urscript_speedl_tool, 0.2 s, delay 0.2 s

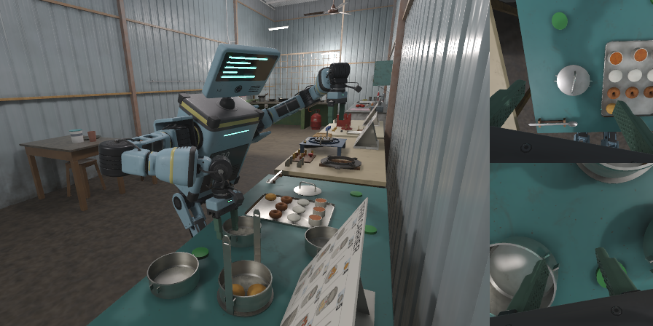R -68 448 763, 6 100 -6, -64 0 -77, 59. L 412 163 1232, 0 100 0, -65 0 -76, 110. Base. Camera 534, -1 28 96, 100 3 0

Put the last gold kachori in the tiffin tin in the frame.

speedl(in_tool([-0.086, -0.221, -0.007, -0.02, -0.09, 0.31]), a=5) # right
rq_move(117) # right
speedl(in_tool([0.000, 0.000, 0.000, 0.00, 0.00, 0.00]), a=5) # left
rq_move(0) # left
set_base([0.000, 0.000, 0.00])
